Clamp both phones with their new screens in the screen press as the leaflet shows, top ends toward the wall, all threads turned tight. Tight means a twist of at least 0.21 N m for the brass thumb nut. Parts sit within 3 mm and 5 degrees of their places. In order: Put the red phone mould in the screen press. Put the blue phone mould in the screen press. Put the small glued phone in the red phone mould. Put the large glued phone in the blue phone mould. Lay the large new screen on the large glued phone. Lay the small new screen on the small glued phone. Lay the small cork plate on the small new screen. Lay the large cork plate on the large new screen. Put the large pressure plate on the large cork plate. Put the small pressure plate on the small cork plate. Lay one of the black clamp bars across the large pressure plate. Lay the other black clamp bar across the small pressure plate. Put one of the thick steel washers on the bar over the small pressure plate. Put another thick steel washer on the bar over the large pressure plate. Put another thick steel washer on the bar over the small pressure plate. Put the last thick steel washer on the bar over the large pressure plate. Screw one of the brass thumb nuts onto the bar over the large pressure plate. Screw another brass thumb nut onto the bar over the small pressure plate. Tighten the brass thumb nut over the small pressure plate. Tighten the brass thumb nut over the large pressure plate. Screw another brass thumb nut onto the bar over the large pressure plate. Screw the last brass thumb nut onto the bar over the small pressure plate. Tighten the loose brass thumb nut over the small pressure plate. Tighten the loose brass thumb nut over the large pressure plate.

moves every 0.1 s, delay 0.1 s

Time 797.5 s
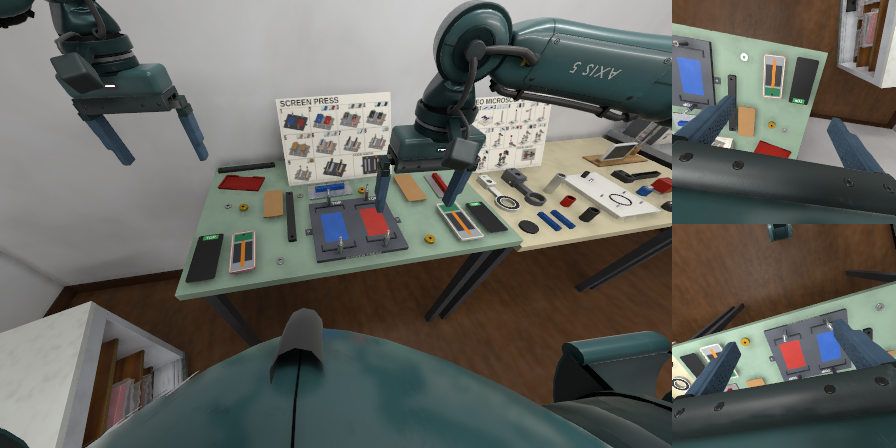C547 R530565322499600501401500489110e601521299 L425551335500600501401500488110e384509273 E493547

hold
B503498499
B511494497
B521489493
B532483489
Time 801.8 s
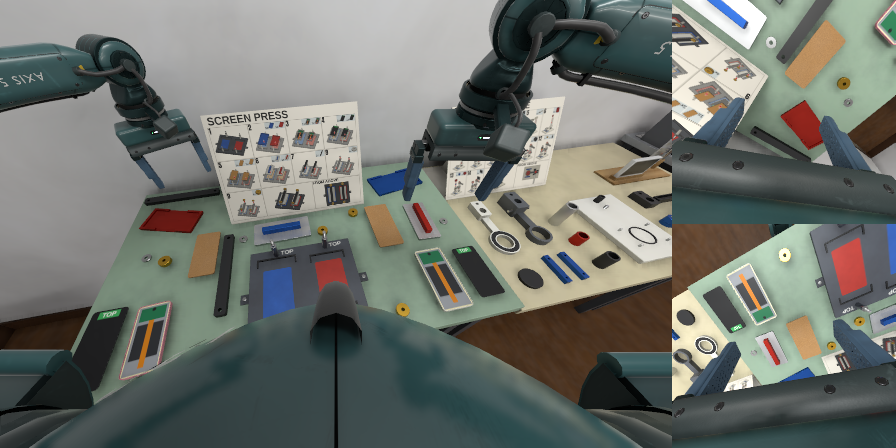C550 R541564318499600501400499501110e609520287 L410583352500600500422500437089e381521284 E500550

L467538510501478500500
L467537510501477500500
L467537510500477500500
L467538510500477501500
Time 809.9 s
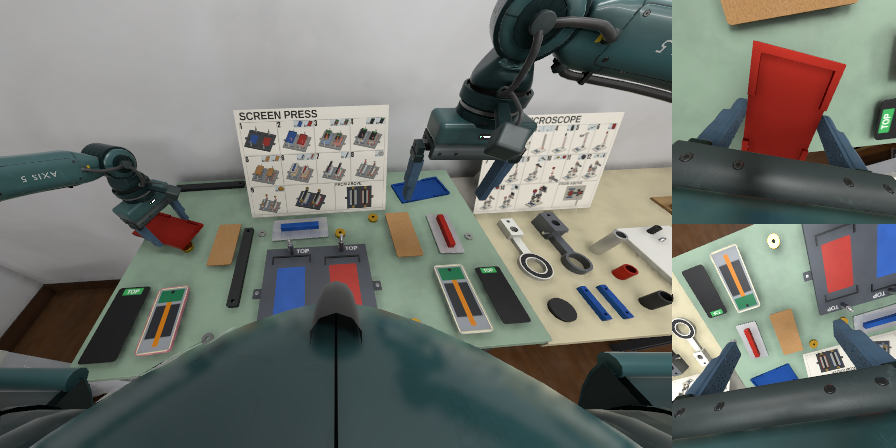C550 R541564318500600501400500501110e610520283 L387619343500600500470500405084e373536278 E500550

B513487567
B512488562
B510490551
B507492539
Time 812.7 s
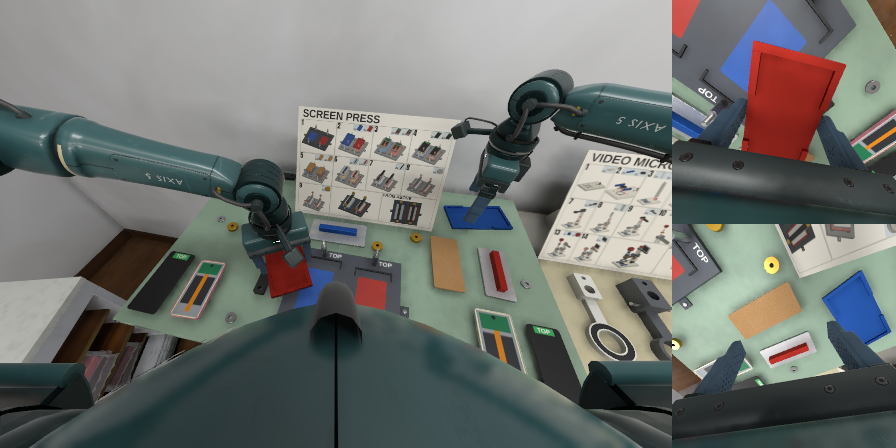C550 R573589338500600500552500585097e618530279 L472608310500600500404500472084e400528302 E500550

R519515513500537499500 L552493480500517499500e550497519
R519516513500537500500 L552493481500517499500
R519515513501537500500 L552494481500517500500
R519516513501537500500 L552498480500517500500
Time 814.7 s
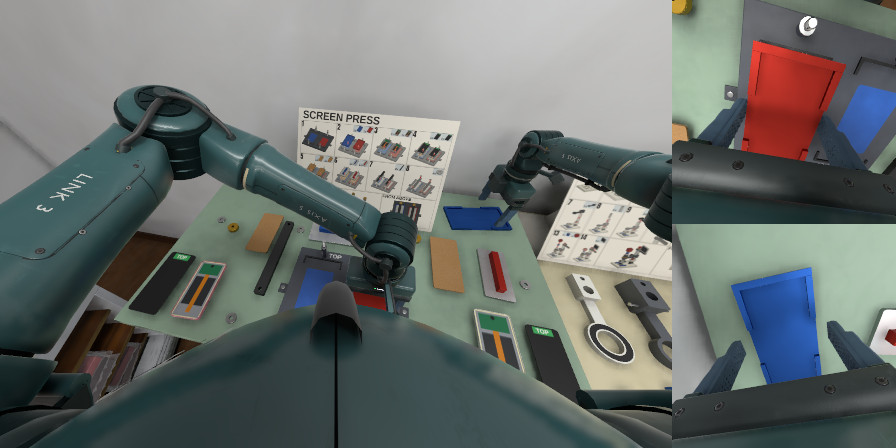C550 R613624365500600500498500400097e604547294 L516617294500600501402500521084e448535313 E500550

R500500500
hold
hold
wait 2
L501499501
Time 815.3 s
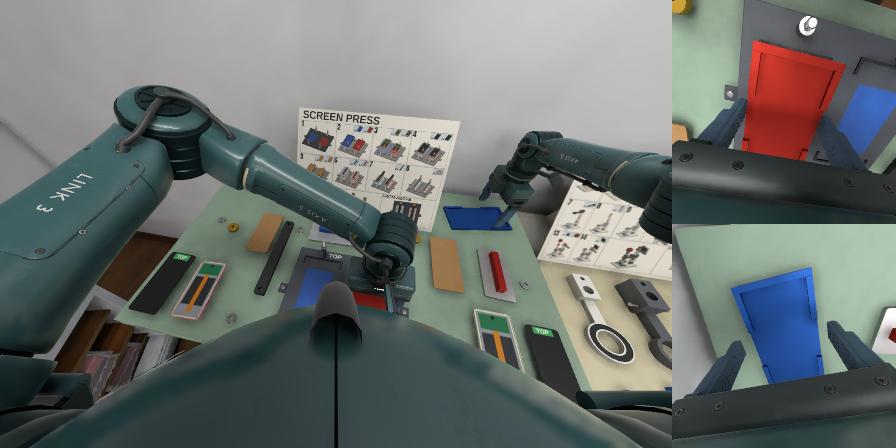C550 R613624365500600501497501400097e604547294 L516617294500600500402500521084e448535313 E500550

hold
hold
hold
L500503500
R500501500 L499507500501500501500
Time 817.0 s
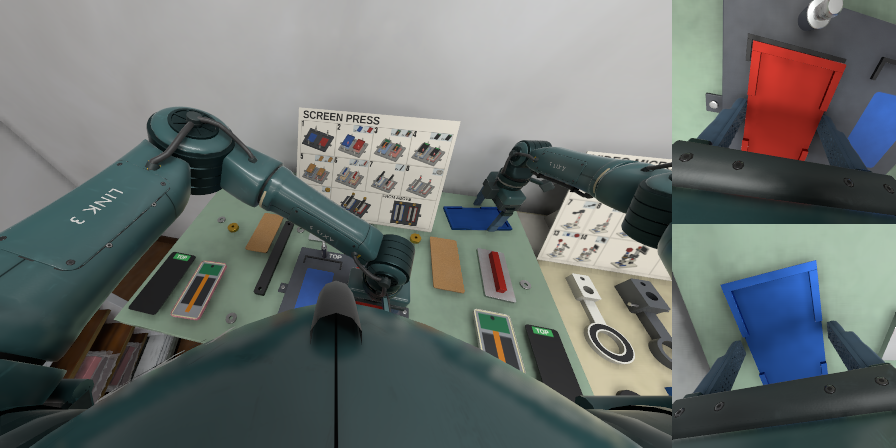C550 R612630365500600500498501400097e602550295 L515628295496600504402496521084e452541312 E500550

R500504500 L501500498
R500503500 L502500498
R500502500 L502500498499500498500
R500502500 L501501499499500496500
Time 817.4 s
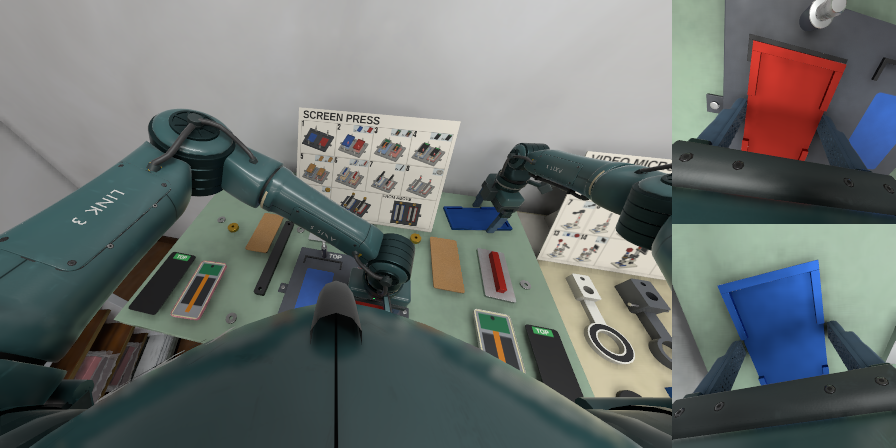C550 R612632365500600501498501400097e601551295 L516628295497600502402496521084e452541312 E500550

L500502499499500497500
R499501500 L499502500
hold
hold
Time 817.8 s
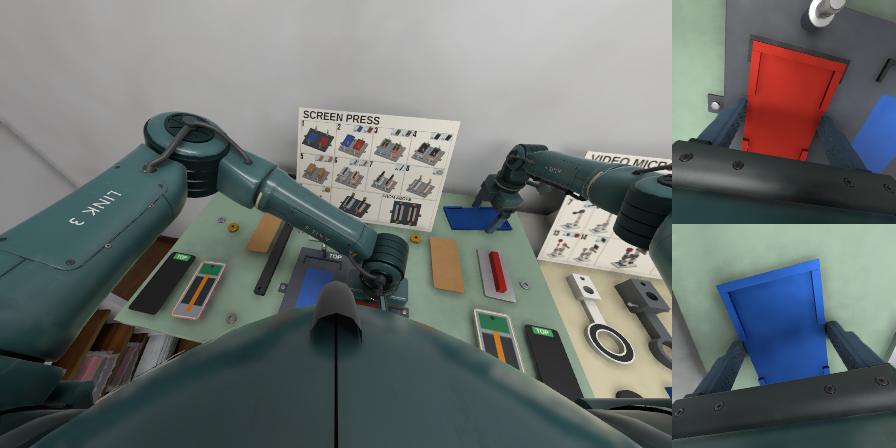C550 R611632366500600501498501400097e601552296 L516629295500600501402500521084e450542312 E500550

hold
R501499500500500500491 L500500500500500500511
hold
R500500500
hold
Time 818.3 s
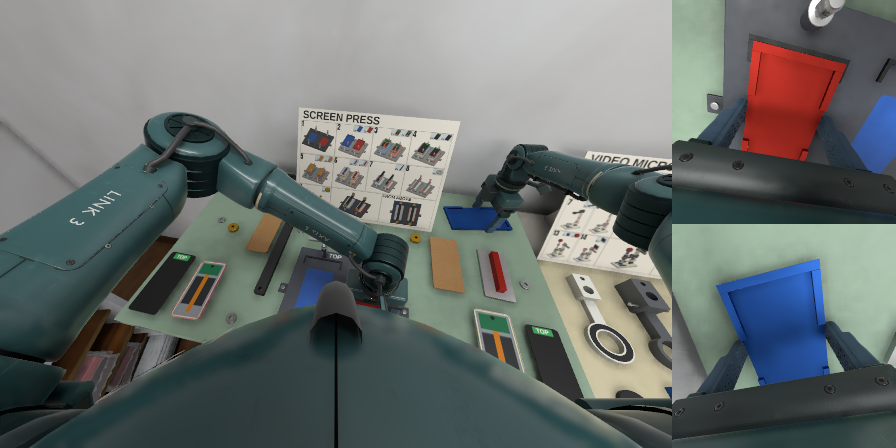C550 R612632366500600501498501400092e601552296 L516629295500600501402500521084e450542312 E500550

R500500500500500500496
hold
R499497498 L500495500
R497492493 L500487500
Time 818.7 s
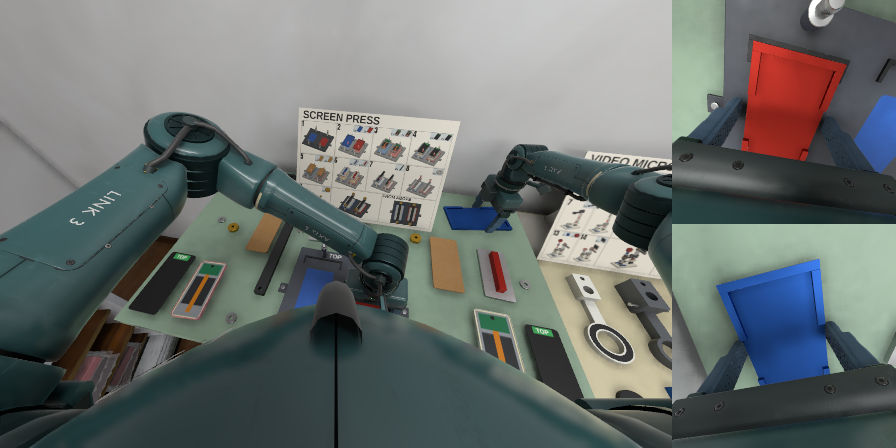C550 R611632365500600500498500400091e601552296 L516629295500600501402500521095e450542312 E500550

R495482487500497500500 L500481500500500500478
R491474480500493501500 L500480500
R491472480500492501500 L500484500
R493479484500494500500
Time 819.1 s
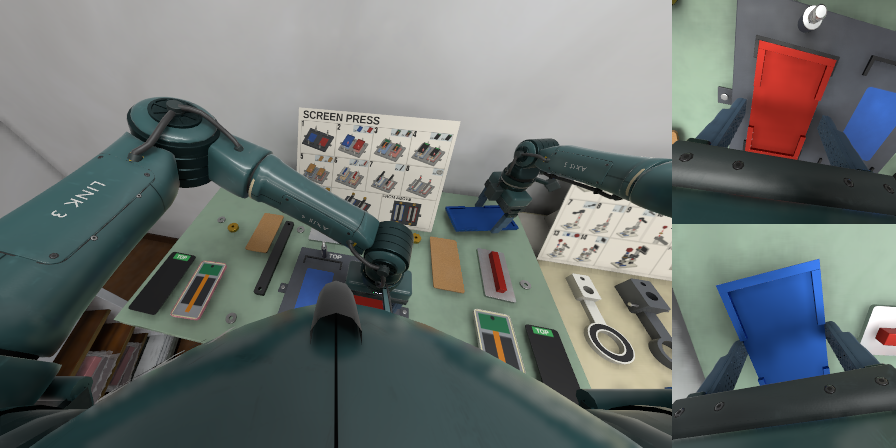C550 R609624359500600501504501400091e609546289 L516621295500600501402500521081e449538313 E500550

R495487490500496500500
hold
L500500500
hold
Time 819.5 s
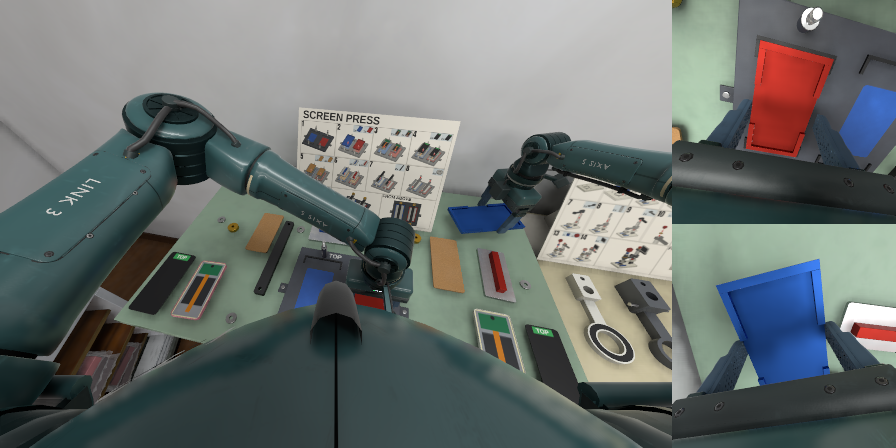C550 R607620355500600501509501400091e614542284 L516620295500600501402500521073e448537313 E500550

hold
B498502495
B495509481
B490518463
B486524449
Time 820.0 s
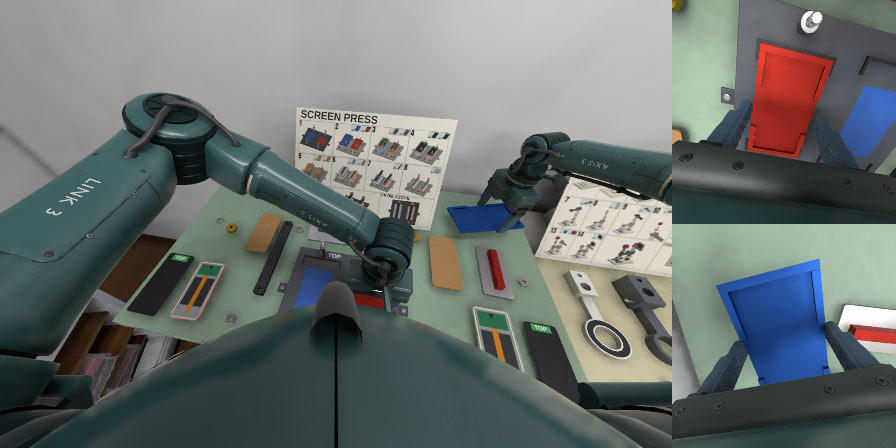C550 R607620355500600501509501400091e613542284 L515620295500600501402500521073e448537312 E500550

B485526445
B487523450
B491517464
B496508483
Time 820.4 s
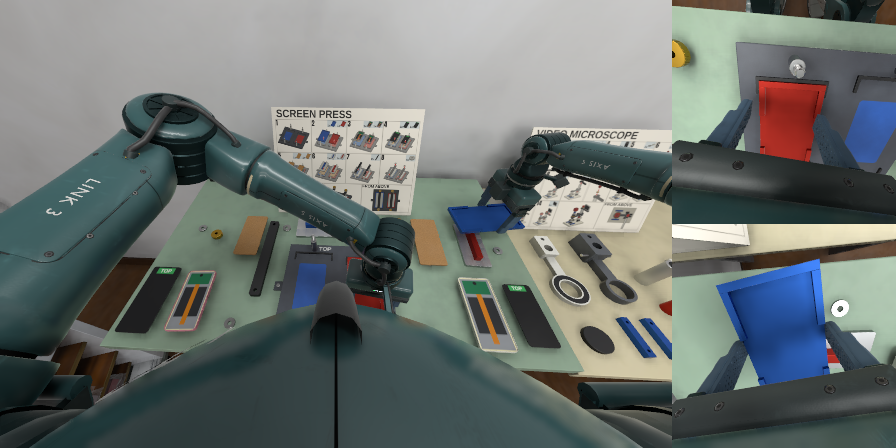C550 R607620356500600501509501400091e614542284 L516620295500600501402500521073e449537313 E500550

hold
hold
hold
hold
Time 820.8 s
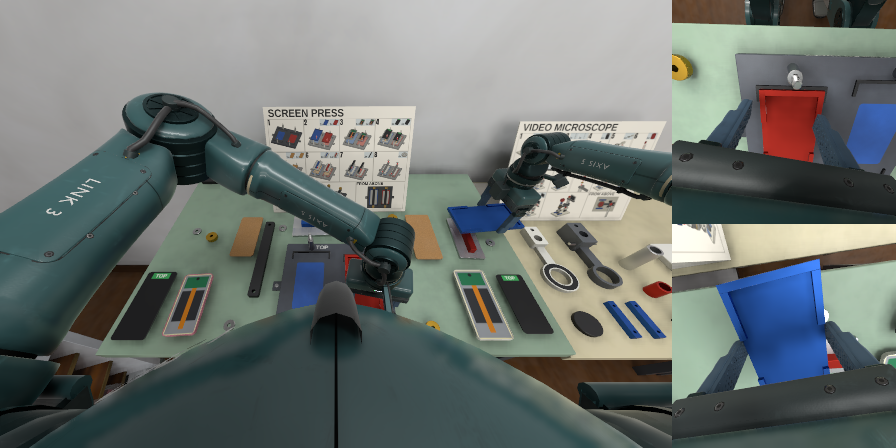C550 R607620355500600501509501400091e614542284 L516620295500600501402500521073e448537312 E500550

hold
hold
R490498496500497500500 L490500500500499500500
R477496492500493500500 L477500500500498500500
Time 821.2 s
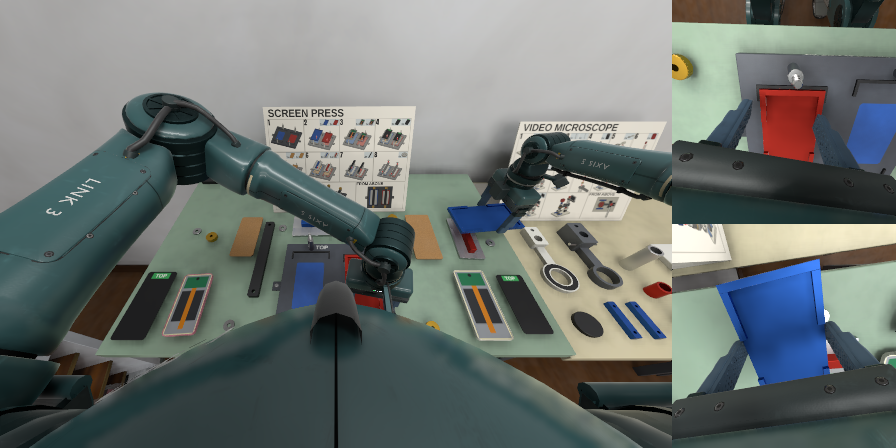C550 R607620355500600501510501400091e614542284 L515620295500600501402500521073e448537312 E500550

R464494488500488500500 L463500500500497500500
R455493485500485500500 L453501499500497500500
R450493483500483501500 L447501499500497500500
R448493483499483501500 L445501500500496500500
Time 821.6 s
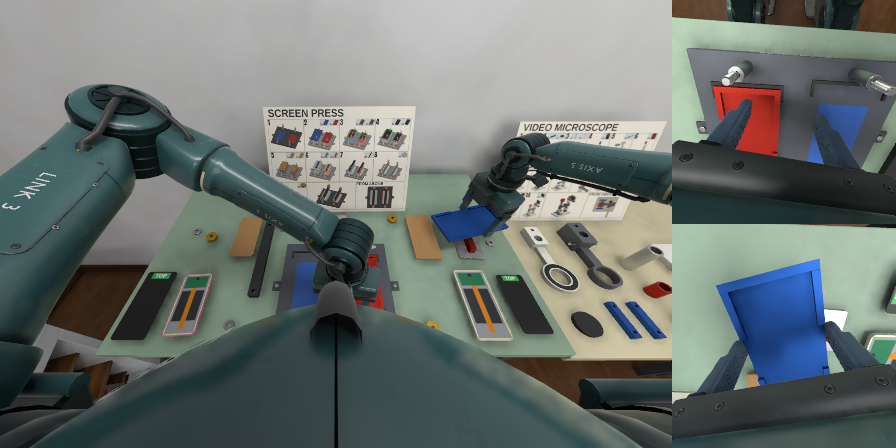C550 R590618350501600501528501404091e615540283 L498620295500600501401500517073e435535313 E500550

R448493483499483500500 L446501500499496500500
R448493483500483500500e491494512 L447501500499496501500
R449493483500483501500e488493512 L447501499500496501500
R449493483499483501500 L447501499500496500500e450490474
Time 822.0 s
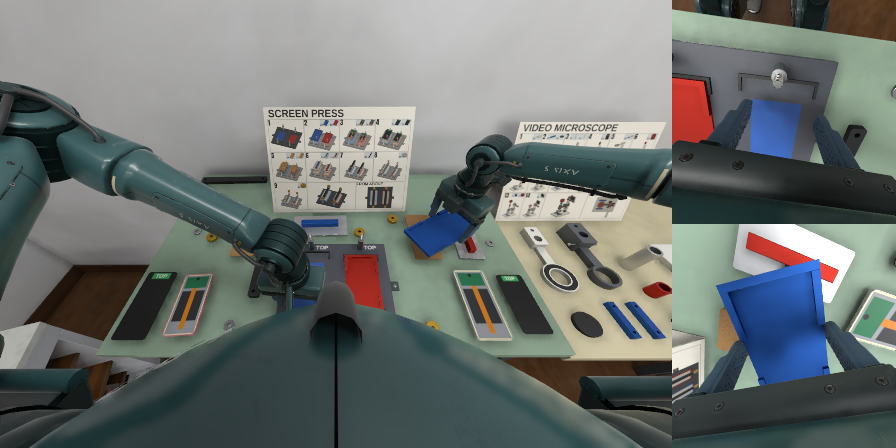C550 R567616343500600501552501415091e613538286 L475621295500600501401500510073e412533308 E500550

R449493482499483500500 L446501500500496500500e443499465
R449492484500483500500 L447500500500496500500e440512455
R448493483500482501500 L446501499499496501500e440523445
R448493483500483501500 L446501500500496501500e449519440
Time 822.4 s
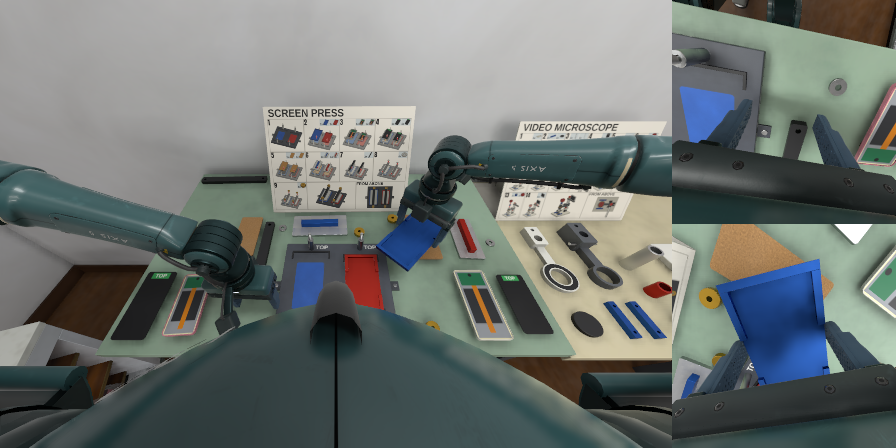C550 R545612336500600501572500431091e605536293 L452621295501600501400501505073e387533292 E500550

R449493483500483500500 L445502500500496501500e458511438
R449493483499483500500 L446501500500496501500e467507437
R448493483499483501500 L446501500500496500500
R449493483500483501500 L449501500500496500500
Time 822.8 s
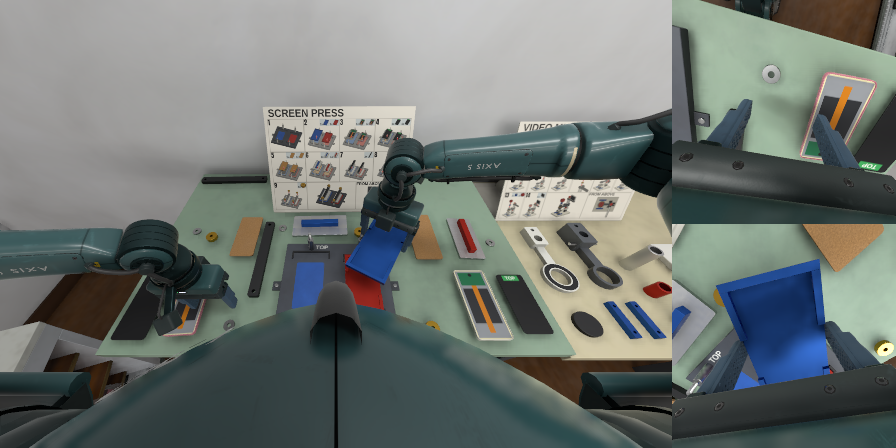C550 R520609327500600500589500455091e588535305 L425622295500600501400500498073e365539258 E500550

R449493483500483500500 L460501500500497501500
R449493483500483500500 L472500500500498501500
R449495483500483500500 L485500500
R450498483500483501500
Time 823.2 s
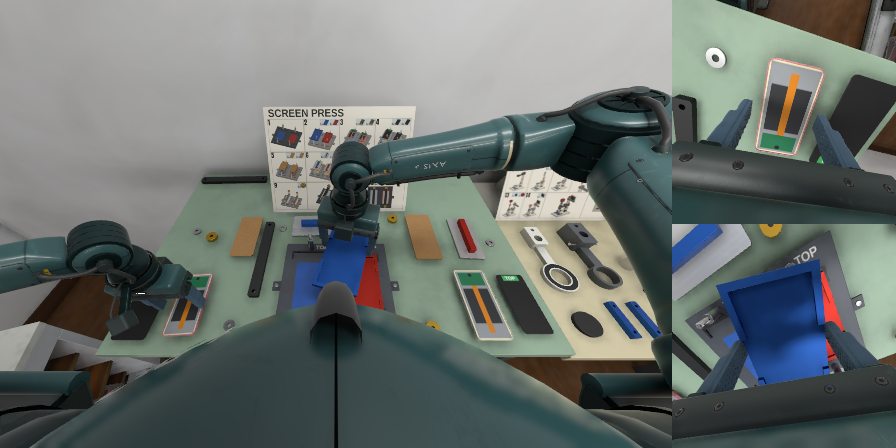C550 R500607321500600501597500476091e575535310 L413622295500600500400500495073e362540246 E500550

R453508485500484501500
R458518487500486501500
R475524491500492500500
R490524496500497500500
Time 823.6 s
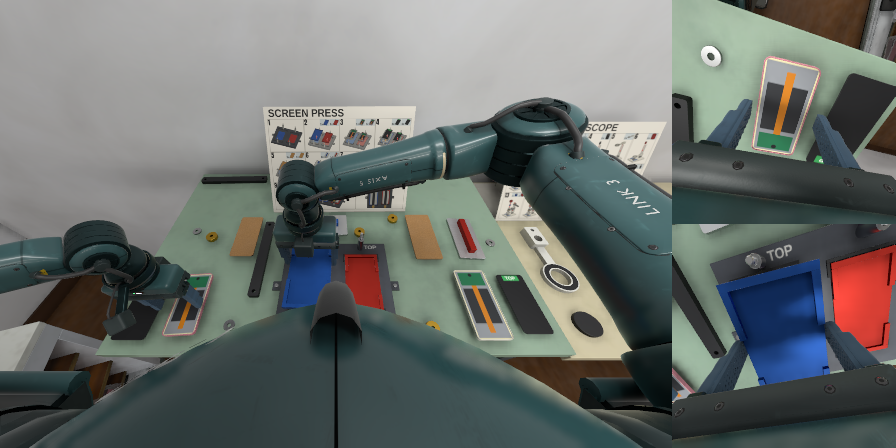C550 R481614315500600501600500499091e553540313 L412622295500600500400500495073e362540245 E500550

R499514500
R500504500
hold
hold
R500502501 L500500501
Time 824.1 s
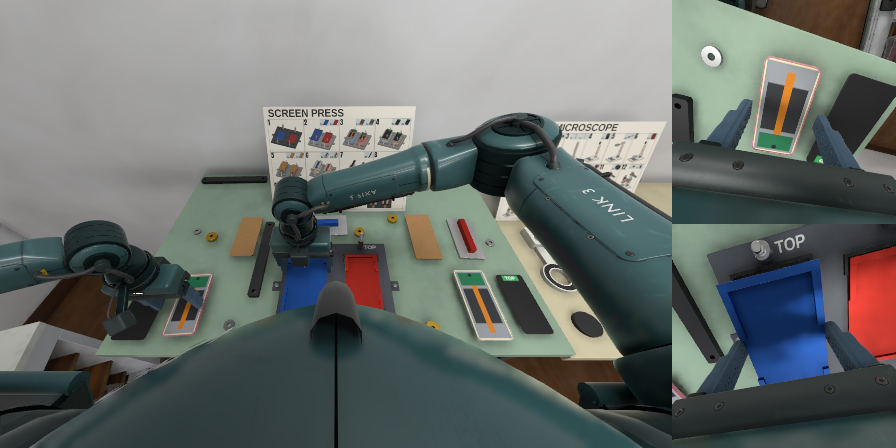C550 R480618314500600501600500499091e552542313 L412622295500600500400500495073e362540245 E500550

R500506501500500501500 L500501501
R500512501501499502500 L500502501
R500515501501500502500 L500503501
R500516500501500502500 L500504502
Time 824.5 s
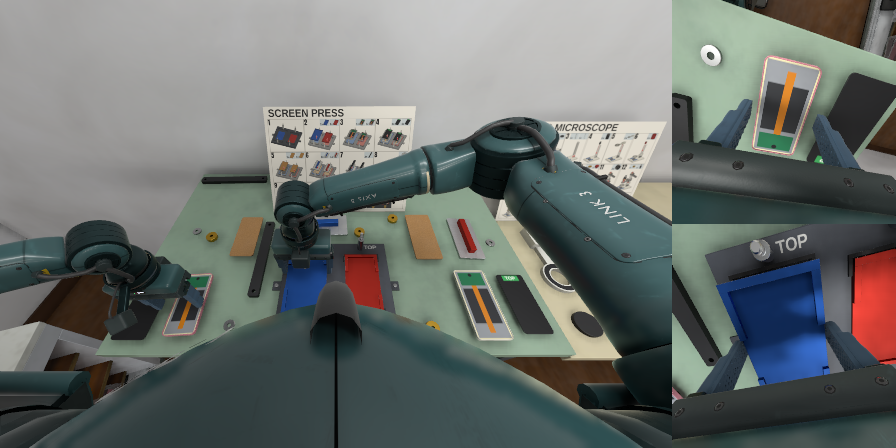C550 R480621315499600502600501500091e552544313 L412622295500600500400500495073e362540246 E500550

R500514501501500502500 L499504502
R500509500 L499505503
R500505500 L500506503
R499502500 L500507502
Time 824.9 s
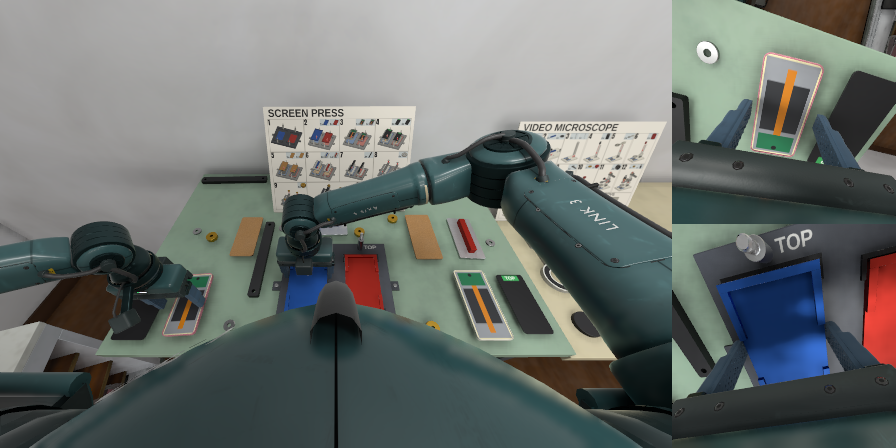C550 R480627315496600503600504500091e553548312 L412624296500600501400500495073e362540247 E500550

R499501499 L500506502
R500500498 L500505502
L500505501
R500500498498500500500 L500505501
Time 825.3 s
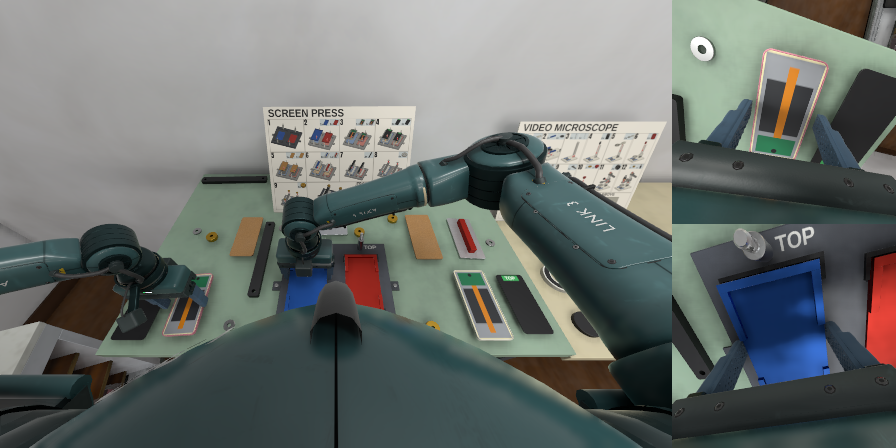C550 R480628315496600503600504500091e552548312 L412627297500600500400500495073e363540250 E500550

R500501498 L500504500
R502501498498500500500 L500504500
L500503500
R502501498499500498500 L500502500
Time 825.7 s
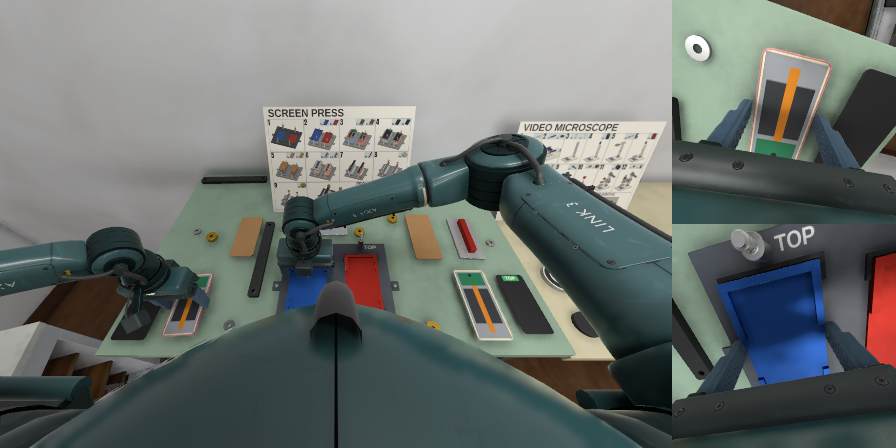C550 R480628315496600501600504500091e553549312 L412629297500600500400500495073e363541251 E500550

R501501498499500496500 L500502500
R500501499
R499501499 L500501500
hold
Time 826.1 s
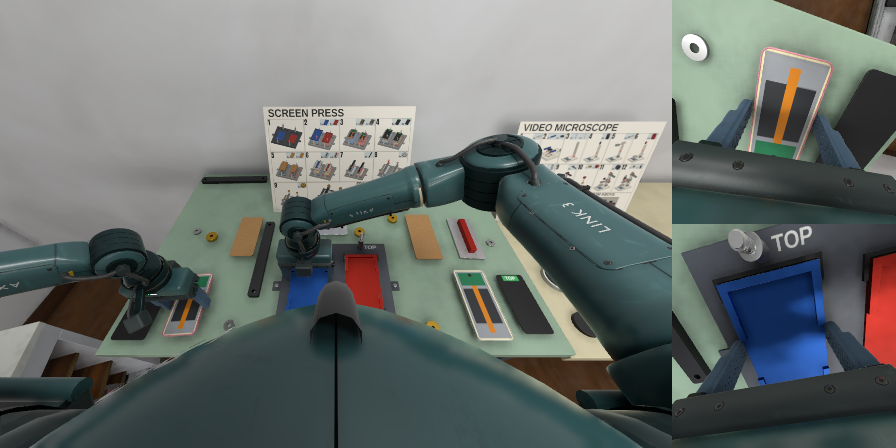C550 R480629315500600501600500500091e551549312 L412630297500600500400500495073e363541251 E500550

hold
hold
R500501499500500500511 L500500499500500500491
hold
hold
